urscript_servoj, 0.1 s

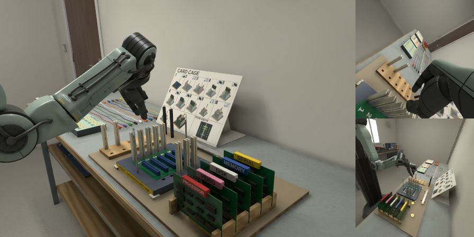R joints -7 11 109 41 -94 -81, 552 204 192, 34 12 -93, -9 99 10, 11, tips 19 35 148, 21 77 150, 8 53 88, -13 48 79. Torso joints 785. Base. Camera 236 -585 447, 48 82 -32, 86 -51 -4
servoj([-0.1299, 0.1842, 1.9011, 0.7229, -1.6456, -1.4163])
rq_move(230)
set_thumb([0.019, 0.035, 0.148])
set_index([0.021, 0.077, 0.150])
set_middle([0.008, 0.053, 0.088])
set_ring([-0.013, 0.048, 0.079])
set_torso([0.785])
set_base([0.000, 0.000, 0.0000])

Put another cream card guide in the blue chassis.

servoj([-0.2439, 0.1725, 1.9058, 0.6777, -1.5729, -1.3451])
rq_move(229)
set_thumb([0.020, 0.034, 0.149])
set_middle([0.008, 0.053, 0.089])
set_ring([-0.013, 0.048, 0.080])
set_base([0.000, 0.000, 0.0001])
